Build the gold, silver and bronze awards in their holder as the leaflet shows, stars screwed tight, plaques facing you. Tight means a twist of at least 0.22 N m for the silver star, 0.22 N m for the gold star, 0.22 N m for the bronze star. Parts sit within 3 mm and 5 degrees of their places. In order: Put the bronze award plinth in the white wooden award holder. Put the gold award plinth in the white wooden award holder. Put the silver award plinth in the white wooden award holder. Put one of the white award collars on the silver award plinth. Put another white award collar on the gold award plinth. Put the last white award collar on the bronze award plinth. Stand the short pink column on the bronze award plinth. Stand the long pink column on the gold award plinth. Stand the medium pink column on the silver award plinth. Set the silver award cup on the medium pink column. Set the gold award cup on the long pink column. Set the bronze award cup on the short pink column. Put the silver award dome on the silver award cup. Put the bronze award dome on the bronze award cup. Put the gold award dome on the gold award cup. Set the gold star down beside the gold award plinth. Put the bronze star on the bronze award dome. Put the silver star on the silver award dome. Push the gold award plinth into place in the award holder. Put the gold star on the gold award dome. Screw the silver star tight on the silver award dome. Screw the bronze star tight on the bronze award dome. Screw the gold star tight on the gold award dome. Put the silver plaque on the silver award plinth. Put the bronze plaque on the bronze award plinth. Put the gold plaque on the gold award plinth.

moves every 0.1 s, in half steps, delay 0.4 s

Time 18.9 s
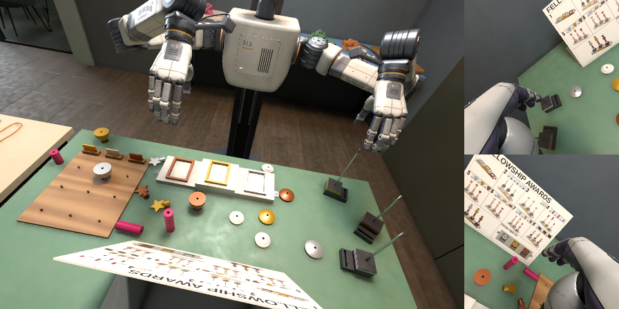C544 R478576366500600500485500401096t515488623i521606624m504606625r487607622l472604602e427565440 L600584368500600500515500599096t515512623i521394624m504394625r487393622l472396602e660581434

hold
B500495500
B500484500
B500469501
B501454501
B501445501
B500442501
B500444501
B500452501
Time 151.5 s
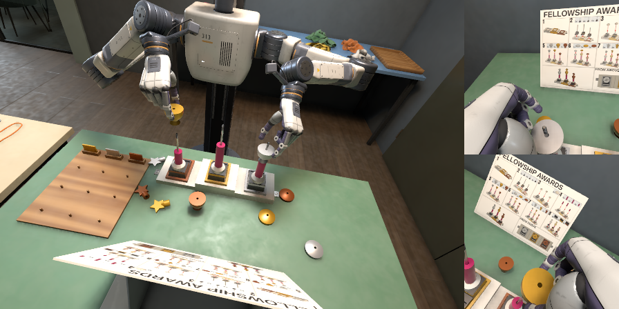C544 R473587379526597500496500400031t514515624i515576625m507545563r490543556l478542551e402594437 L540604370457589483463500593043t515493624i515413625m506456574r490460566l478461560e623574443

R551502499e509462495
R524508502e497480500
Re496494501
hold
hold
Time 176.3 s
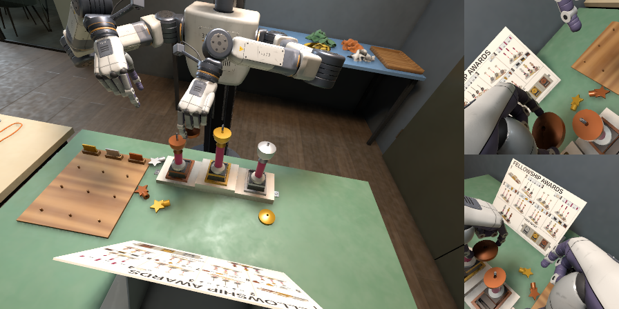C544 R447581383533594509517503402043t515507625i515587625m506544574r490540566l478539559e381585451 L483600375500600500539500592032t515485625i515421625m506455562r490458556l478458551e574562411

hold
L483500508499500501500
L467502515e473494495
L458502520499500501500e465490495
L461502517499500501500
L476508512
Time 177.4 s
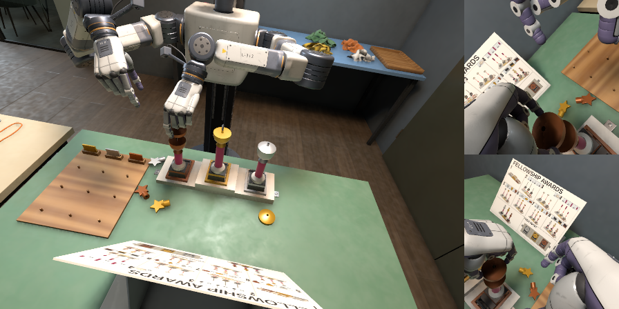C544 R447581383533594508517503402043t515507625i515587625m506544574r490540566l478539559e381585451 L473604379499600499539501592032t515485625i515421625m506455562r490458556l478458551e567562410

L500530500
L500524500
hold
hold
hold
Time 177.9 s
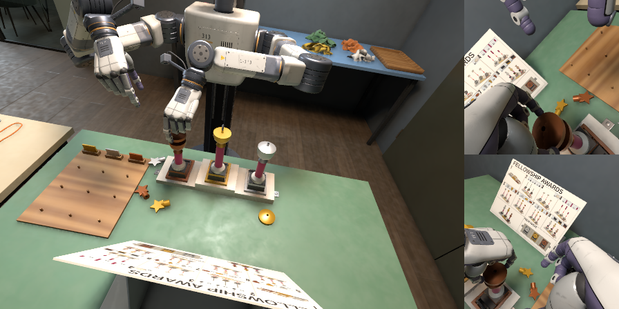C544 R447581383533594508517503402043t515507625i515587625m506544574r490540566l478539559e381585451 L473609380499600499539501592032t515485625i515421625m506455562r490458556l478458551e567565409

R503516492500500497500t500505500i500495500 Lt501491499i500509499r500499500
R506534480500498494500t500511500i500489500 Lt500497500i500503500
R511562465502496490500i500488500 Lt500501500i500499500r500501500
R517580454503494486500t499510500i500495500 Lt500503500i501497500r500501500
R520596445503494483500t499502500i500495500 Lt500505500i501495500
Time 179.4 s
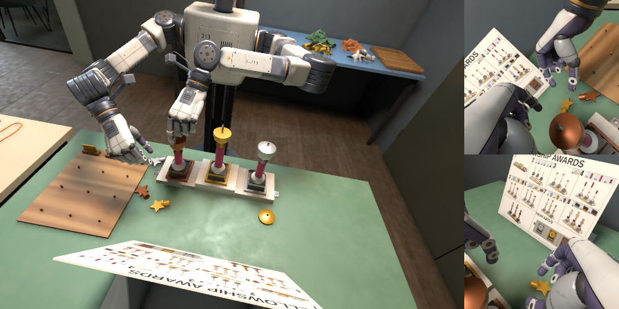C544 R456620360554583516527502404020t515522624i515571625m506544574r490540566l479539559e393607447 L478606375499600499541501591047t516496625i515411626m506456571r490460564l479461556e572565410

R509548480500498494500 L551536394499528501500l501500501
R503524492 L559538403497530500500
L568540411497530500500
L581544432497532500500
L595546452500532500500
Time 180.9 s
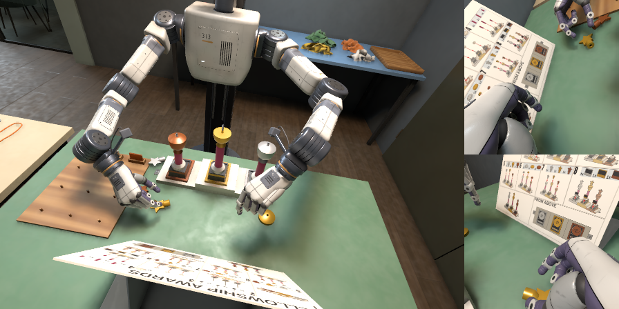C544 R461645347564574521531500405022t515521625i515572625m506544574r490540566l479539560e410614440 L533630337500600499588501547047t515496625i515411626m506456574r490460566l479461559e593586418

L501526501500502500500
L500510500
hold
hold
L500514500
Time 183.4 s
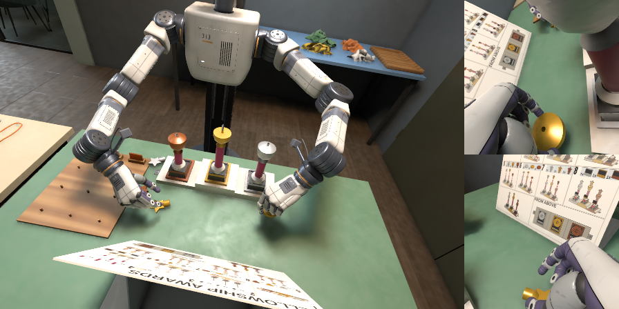C544 R461645347564574521531500405022t515521625i515572625m506544574r490540566l479539560e410614440 L547640343501600500593500538032t515486624i515422625m506456567r490460559l479460554e602592425

L440396532501486499500
L431404538501484499500r499498499l500499499
L427408539500482500500
L424412542501482501500
L424416545501482501500e476450487
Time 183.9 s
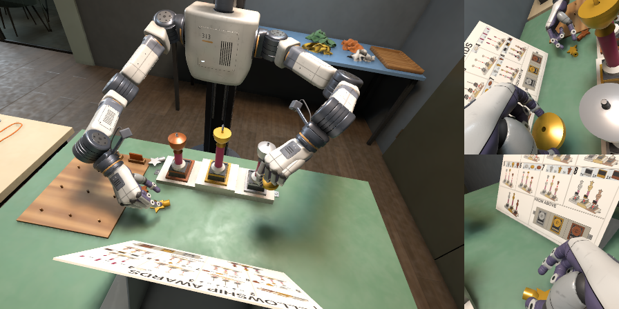C544 R461645347564574521531500405022t515521625i515572625m506544574r490540566l479539560e410614440 L539613348500600500590500544032t515486624i515422626m506455563r491459557l478459551e604580424

L424434550500484500500
L426454556500488500500
L445482552
L465498539
L484506521
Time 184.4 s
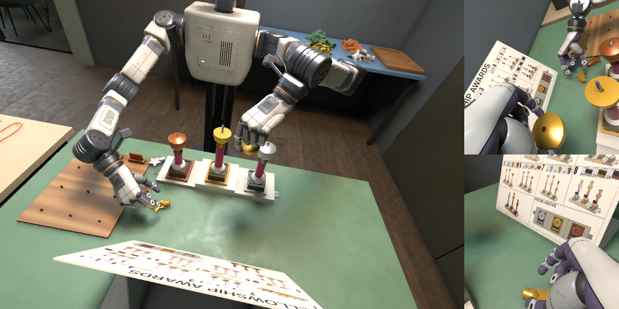C544 R461645347564574521531500405022t515521625i515572625m506544574r490540566l479539560e410614440 L522591358500600500582499557032t515486624i515422626m506455563r490457556l478458551e600570422

L494504508
hold
hold
L494502508
L488502517500500503500
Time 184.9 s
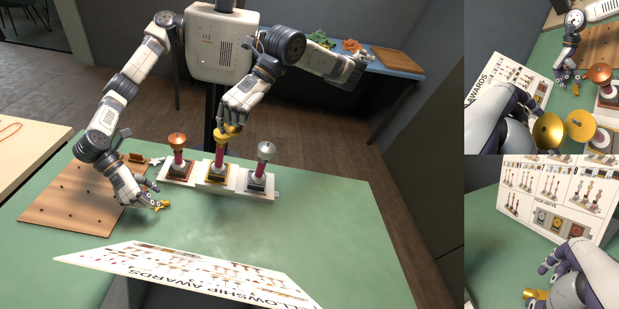C544 R461645347564574521531500405022t515521625i515572625m506544574r490540566l479539560e410614440 L511588367501600500580499560032t515486624i515422626m506455563r490457556l478458551e598566421

L479502528
L475502532500500503500
L476502530500500503500
L482504522
L491508511
L497512503
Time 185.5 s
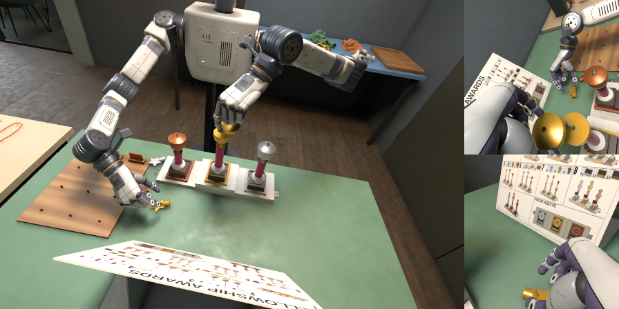C544 R461645347564574521531500405022t515521625i515572625m506544574r490540566l479539560e410614440 L509588370499600500580500560032t515486624i515422626m506455563r490457556l478458551e598566421

L500516500
L500520500
L500526500e506504503
L500530500
L500528500
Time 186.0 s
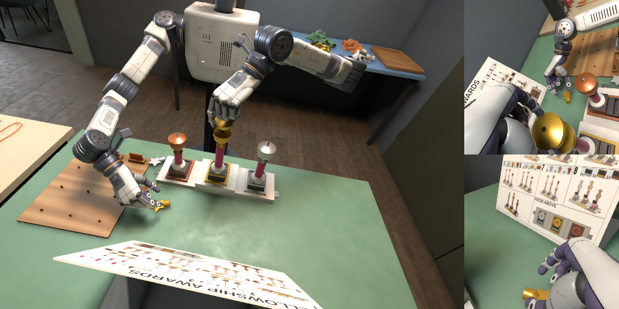C544 R461645347564574521531500405022t515521625i515572625m506544574r490540566l479539560e410614440 L505590375498600500580501560032t515486624i515422626m506455563r490457556l478458551e598567421

L500522500
L500512500
hold
hold
hold
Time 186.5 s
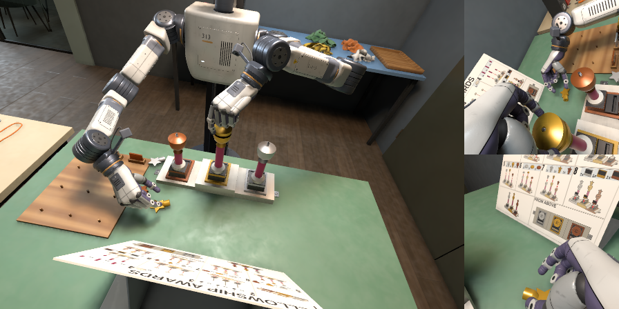C544 R461645347564574521531500405022t515521625i515572625m506544574r490540566l479539560e410614440 L505596375498600500580501560032t515486624i515422626m506455563r490457556l478458551e599568421

R500512500 Lt500494499i500506499
R499526501 Lt500501500i500501500
R500542503 Lt500502500i500498500
R500548503500502503500t500502500 Lt500504500i500496500
R500544503t500506499i500495499m500500499r500500499l500500499 Lt500508500i500491500m500501503r500501502l500501501
R500534503t500506500i500495500m500500499l500499500 L501498499t500507500m500501506r500503503l501502505
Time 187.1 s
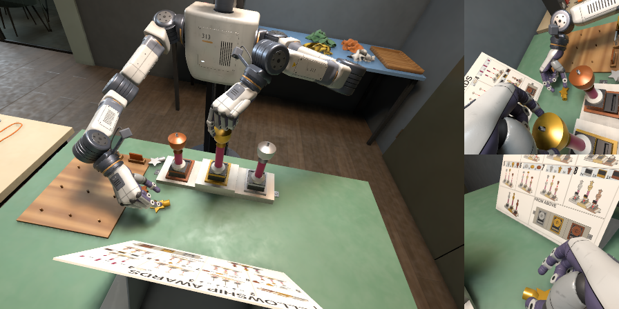C544 R461645347564574521531500405022t515521625i515572625m506544574r490540566l479539560e410614440 L505597375498600500580501560032t515486624i515422626m506455563r490457556l478458551e599569421

R500516500t500505500m499500500l500499500 L501484499t500504500m500500506r500502506l500501504
R500506500t500504500i500497500m500500501l500500501 L506466495501496501500i500499500m500500506r500501504l501502504
Rt499504500i500495500 L522454474501488504500m500500505l501501504
Rt499505500 L542452452503478506500t500499500r500500502l501501504
Rt499501500i500499500 L568456444505470509500m500500502r500500502
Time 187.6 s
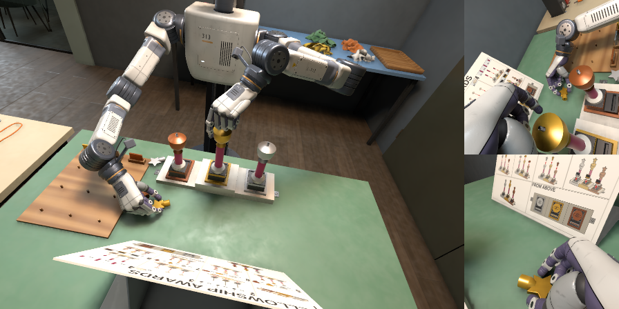C544 R461655348563575521531500405015t515526624i515569625m506544574r490540566l479539559e412618442 L506597375498600500580501560044t515493624i515413626m506456566r490459558l478459552e599569421

Rt499505498i500495498m500500499l500500499 L583462451507466510500r500500502
Rt500509497i501491497m500500497r500500497l501500497 L596472470507462510500m500500501r500500502l500500501e548492537
Rt500512496i501490497 L599482489507462510500r500500502e558496547
Rt500511497m500500497r500500497l501501497 L603488502507462510500r500500502e562500554
R500500500t500509498i501492498m500500497r500500497l501500497 L605492506507462510500
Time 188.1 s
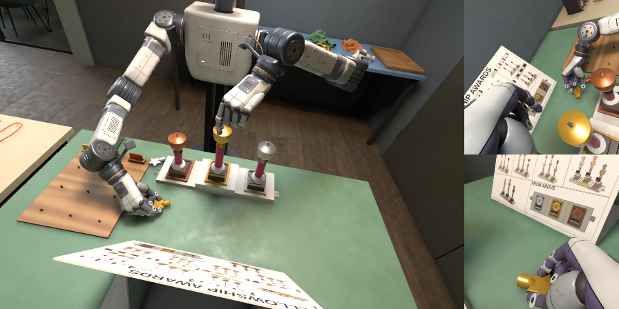C544 R461655348563575521531500405011t516529625i515566626m506544574r490540566l478539560e413618442 L513588368495600502572503570045t515494624i515412626m506456573r490460563l479461558e601566422

R500484500t500510498i501490498m500500497r500500497l501500498 L605490506507460510500
R500464500499500501500t500506499i501494499m500500497r500500497l500500498 L602492509507462510500
R501428499495500513500t500504499i501496499m500500497r500501498l500500498e469472499 L600492510507462510500
R504404502492500524500m500500497l500501499e461456493 L592494510507466507500
R504386502489500532500t500506499i500494499r499502499l500501499e461440488 L572494506505474506500
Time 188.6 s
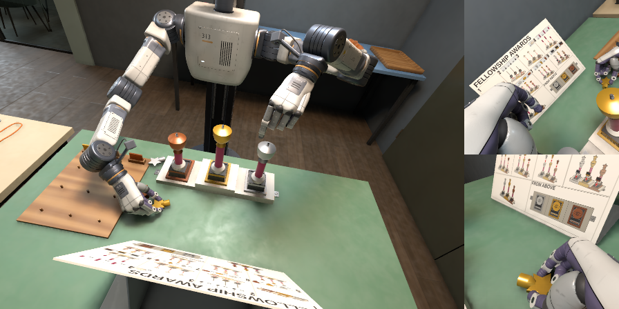C544 R461655348563575521531500405010t516530624i515565625m507544570r490540562l479539556e413618442 L536583364484599504546503589045t515494624i515412626m506456574r490460566l479461559e614566434

R506382503490500537500t501507498 L551496504504482504500
R506380500489500538500t501508498i501492498m500501498r499501499l500501499 L525498501
R504380502489500538500t501509497i502491497r500501498l500501498
R506380503489500538500t501510497i502489497m500501498
R508382503489502538500t501511497
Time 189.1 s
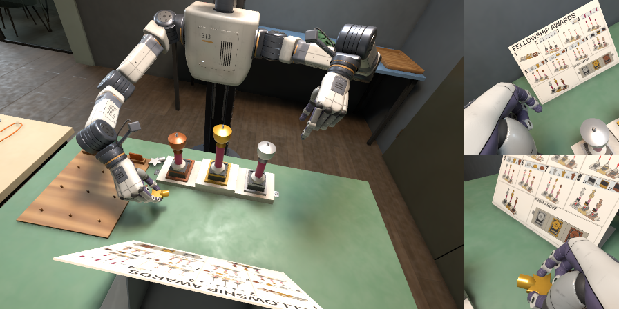C544 R461639348553583517530500405011t515529624i515566625m507544566r490541559l479540554e406610441 L559581366476597504518501598045t515494624i515412626m506456574r490460566l479461559e624568446

R515392505488502539500r500501499
R521404508489500541500
R529418514489500541500e527426480
R538430519490500539500e530428482
R545444524488500539500e534438484
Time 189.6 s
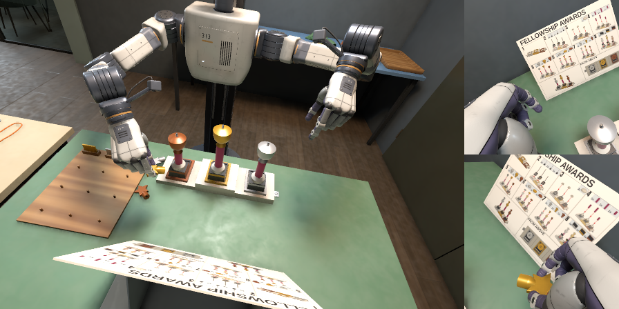C544 R461611348524597508529501404010t515530624i516565625m507545563r490542557l478541551e404592435 L562581366474597504514500599045t515494624i515412626m506456574r490460566l479461559e626568448

R550454527488500539500
R557466529488502539500
R563474532489502541500
R567484533490502539500
R571488537490500539500t501509498i501491498m500500499
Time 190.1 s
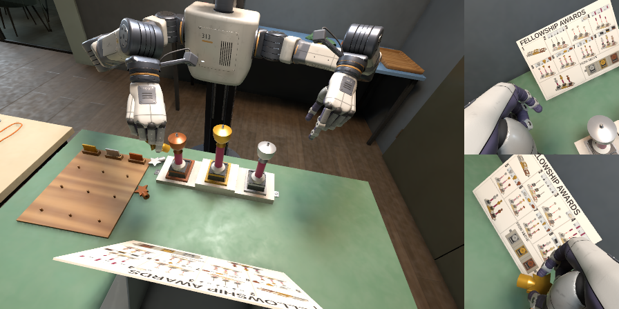C544 R467592351491600499528501404010t515530624i516565625m507545563r490543556l478541551e411575430 L562581366475597504514500599045t515494624i515412626m506456574r490460566l479461559e625568448

R571492537488500539500i501490497
R571494537488500539500i501491498
R574496537488500539500t501508498i501493498e583450501
R574498537489502541500t501509498i501492498e587434511
R571496537489502541500t501505499i501495499m500500501e596434517
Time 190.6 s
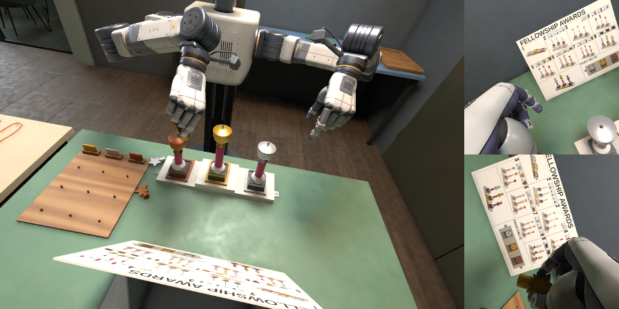C544 R481585358459591490527501404010t515530624i515565625m507545563r490543556l478541551e425565426 L562581366475597504514500599045t515494624i515412626m506456574r490460566l479461559e626568448

R568496537489502538500t500504499i500496499m500500502r500500501e596460517
R557496531491500531500m500499503r500499502l500500501e584480514
R542498521494500522500l501499502
R521500511m500500502r500499502
R507500504498500504500
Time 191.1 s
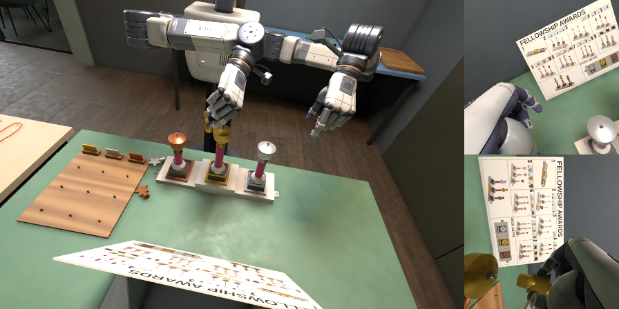C544 R497584367432571482526500403011t516530624i515565625m507545562r490543556l478541551e446553427 L562581366475597504514500599045t515494624i515412626m506456574r490460566l479461559e625568448

hold
hold
hold
R503502509
R504504516501500499500
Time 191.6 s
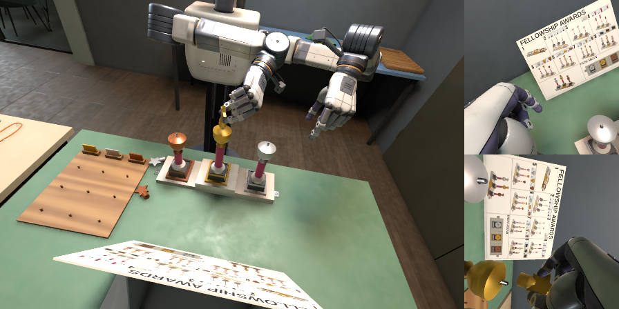C544 R506583372421558479526500403011t516529624i515566625m507544566r490542559l479540553e459551429 L562581366475597504514500599045t515494624i515412626m506456574r490460566l479461559e625568448

R504506521
R502506517
R503508511
R501510504
R500512500
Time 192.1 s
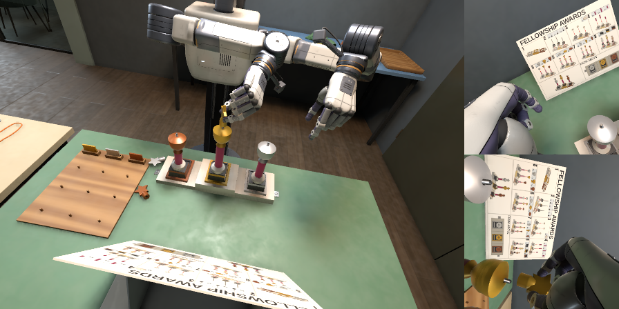C544 R506583374421558479526500403011t516529624i515566625m507544566r490542559l479540553e458551429 L562581366475597504514500599045t515494624i515412626m506456574r490460566l479461559e626568448

R500512500
R500510500
R500510500
hold
hold
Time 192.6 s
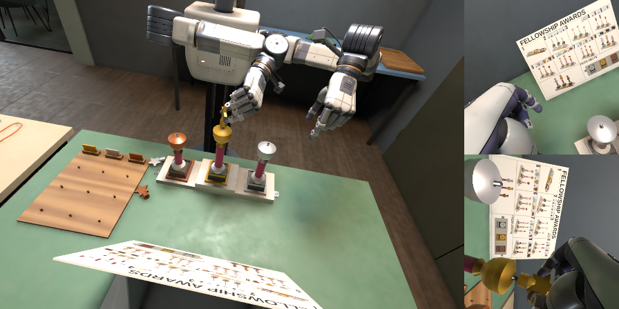C544 R507585375421558479526500403011t516529624i515566625m507544566r490542559l479540553e458552429 L562581366475597504514500599045t515494624i515412626m506456574r490460566l479461559e626568448

hold
R499484499
R499470496
R496466484t499505499i501495499m500500501
R496476476t498506498i501494498
R498488480500500500500t498508498i501493498m500500499r500501499l500501499
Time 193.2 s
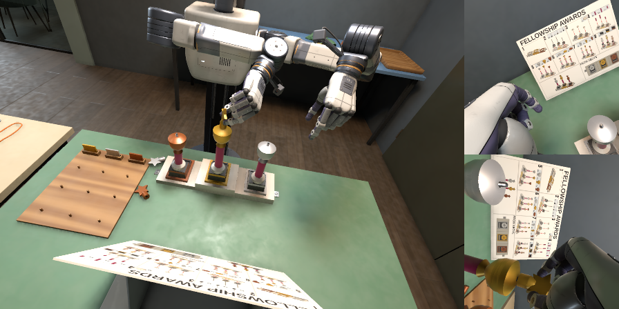C544 R507587375421558479526500403011t516529624i515566625m507544566r490542559l479540553e458553429 L562581366475597504514500599045t515494624i515412626m506456574r490460566l479461559e626568448

R500496492t499509498i501492498m500500498r500501498
Rt500510498i501491498m500500497l500501498
R500500500t501511497i502489497r499501498
Rt501510497
R501502504m500501499
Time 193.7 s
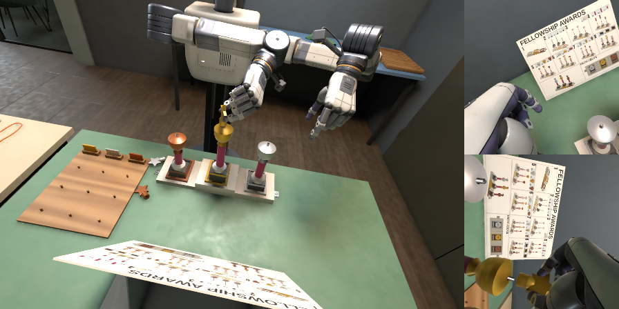C544 R506582372421558479525500403010t516529624i515565625m507544566r490542559l479541553e459551429 L562581366475597504514500599045t515494624i515412626m506456574r490460566l479461559e626568448

R505506509497500503500i501489497
R508510514494500503500
R509510516494500503500
R507510513
R505512506
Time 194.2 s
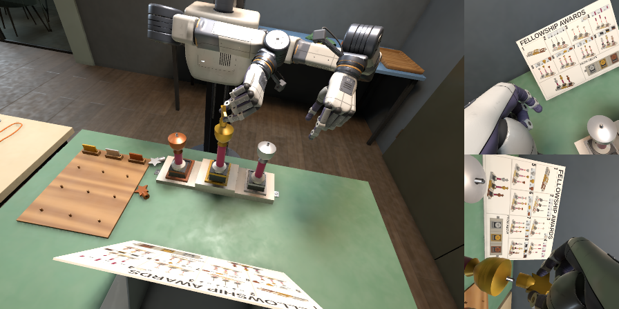C544 R506582372421558479526500403010t516530624i516565625m507545563r490543556l478542551e459551429 L562581366475597504514500599045t515494624i515412626m506456574r490460566l479461559e626568448

R503516503
R501518499t505510498
R499518499e500500500
R499518499t509510498i501490498
R497516497
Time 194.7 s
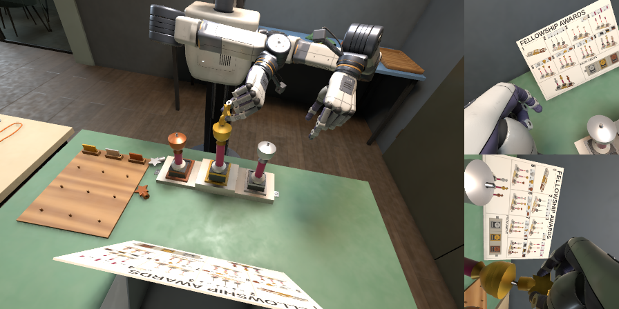C544 R508583375420556477526497403010t512530624i515565625m507545563r489543556l478542551e460552429 L562581367475597504514500599045t515494624i515412626m506456574r490460566l479461559e626568448

R499514496t509512497
L499500499
Rt499511497
hold
hold
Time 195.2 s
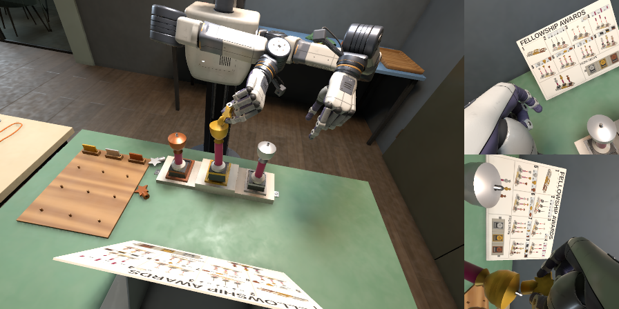C544 R508586375420556478526498403011t515529624i515565625m507545563r489543556l478542551e460552429 L562581367475597503514500599045t515494624i515412626m506456574r490460566l479461559e626568448

hold
Rt500505499i501494499
Rt501500500i500499500
R499500501t500498500i500502500
Rt500496500i500504500
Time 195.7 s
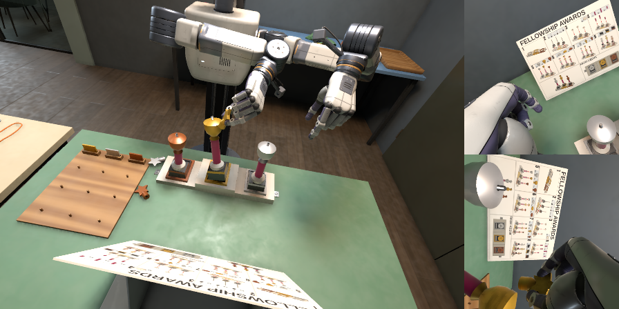C544 R508587375420556478526498403011t518530624i515566625m507545563r489543556l478542551e460552429 L562581367475597504514500599045t515494624i515412626m506456574r490460566l479461559e625568448

Rt499493500i500506500m500500502r500499502l500499501
Rt498494500i500506500m500499506r500500504l500498504
Rt497496500i500503500r500499504l500499503
Ri500500499m499500506l501499505
R507494502i500499500m499500505r501497504l501499504
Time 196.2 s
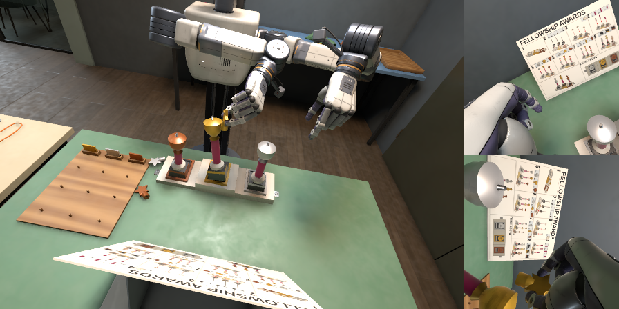C544 R508587375420556478526498403014t518527624i515568626m507545563r489543556l478542551e460552429 L562581367475597504514500599045t515494624i515412626m506456574r490460566l479461559e625568448

R518482505m500499505l501499504
R521462505m500500502r500498503
R508438503499502496500m500500502r500500502
R473438495500504489500l500500501
R427460484502506476500r500501501e418460498
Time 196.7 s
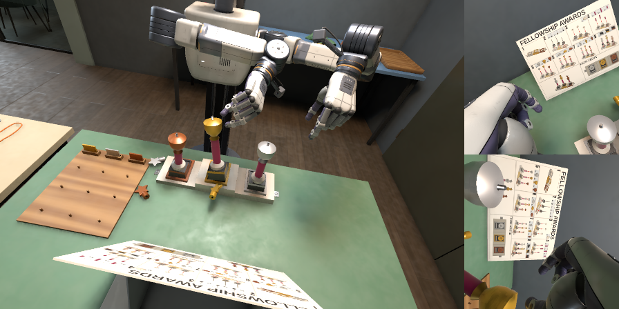C544 R508587375420556478526498403022t515521624i515573625m506544571r490541562l478539557e460552429 L562581366475597504514500599045t515494624i515412626m506456574r490460566l479461559e625568448

R392488476504508469500r500501501e380474492 L487502495499500499500t500489500i500510500
R376500474502510465500e366492492 L473506489497504494500i500511500
R379506480502510465500r500500501e361514496 L450512479495508489500t500489500i500510500
R379504482502510465500e363520506 L429520468491512484500t500501500i500502500
R379504488504510463500e364524516 L409526462489514480500t500496499i500506499m500500499r500500499l500500499
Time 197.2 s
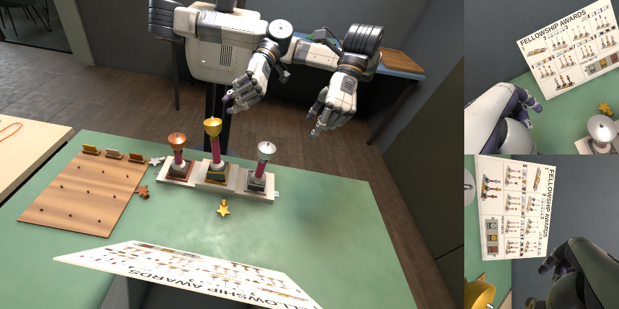C544 R506576374424562479524497403022t515521624i515573626m506544574r490540565l479539560e456547430 L562581367474597504514500599045t515494624i515412626m506456574r490460566l479461559e626568448

R376504494504510463500 L398528459488516478500t500498500i500504500m500501500r500499500l501500500
R376504499504510463500 L391526460487518477500t500496500m500501500e430486429
R375506508504510463500 L389530461487518477500t500499500i500501500m500500501r500500501l500500501e424486431
R379506512502510465500 L391528466487518477500t500494499i500507499m500499499r500500499l500500499
R379506518504510463500 L389530470485518476500t500499500i500503500m500499500r500501500l499500500
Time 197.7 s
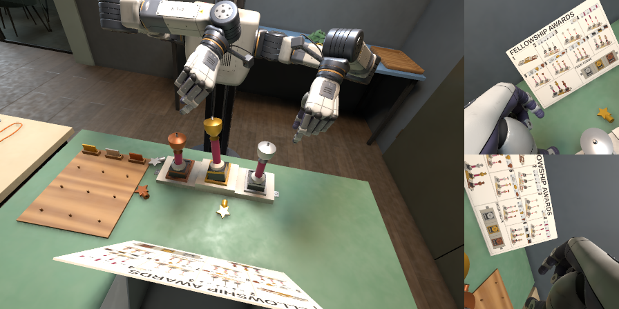C544 R477577370444582486514493401022t515521624i515573626m506544574r490540566l479539560e423548431 L550584361484599500521504598029t515484624i515424626m506456574r490460566l479461559e619567439

R379506523504510463500 L388530474485518476500t500499500i500499500l501500500
R378506528504510463500e397536583 L386530478485518476500m500500501r500500501l500500501
R380506533502510465500 L386530484487518477500e402490455
R383506539502510465500 L386532490485518476500e401490462
R386506545502510465500 L387530497485518476500e396494466
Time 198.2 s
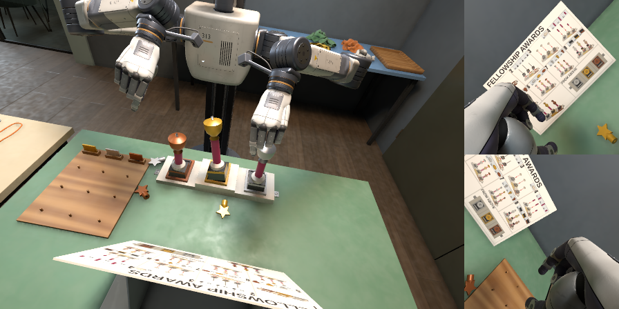C544 R449579372471595492504492400022t515521624i515573626m506544574r490540566l479539560e393557442 L524591352503599490537508593019t515478624i515431625m506456573r490460565l479461559e600565422

R387508549504510463500 L385532504485518476500e395494473
R394506551504510466500 L385532512487518477500
R400506551504510469500 L385532521487518477500
R418506544502508473500 L387530529487518477500
R440504532501506480500 L390530532487518477500
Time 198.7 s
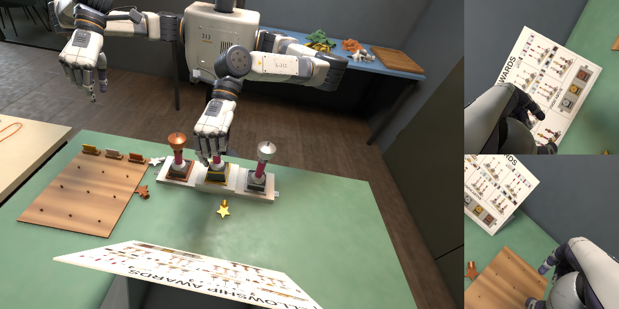C544 R421581380500600495494495400022t515521624i515573626m506544574r490540566l479539560e371566464 L497598348521595477552509585021t515478624i515428625m506456574r490460566l478461560e576563412

R466502519500502489500 L393536535487518477500e395500505
L396544535487518477500
R496502501 L404556533488516481500e403534511
L417572529489514483500e415574512
Re499502501 L434590524492510486500e433602514
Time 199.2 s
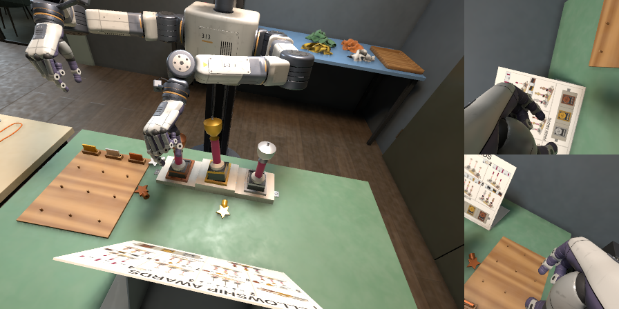C544 R400582392524597496486499401022t515521624i515573626m506544574r490540566l479539560e361572485 L470605352534586463566506575021t515478624i515428625m506456574r490460566l478461560e551563409

R501500499 L453604517493508490500e450608517
L473606509e468596516
L489606505e485588517
L497588503
L500562500
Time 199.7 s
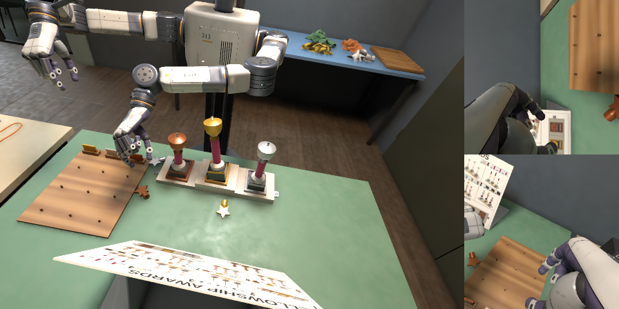C544 R398582393526597496486500401022t515521624i515573626m506544574r490540566l479539560e360573488 L449620359542576451575501566021t515478624i515428625m506456574r490460566l478461560e528575411

L500536500
hold
L500504500
hold
hold
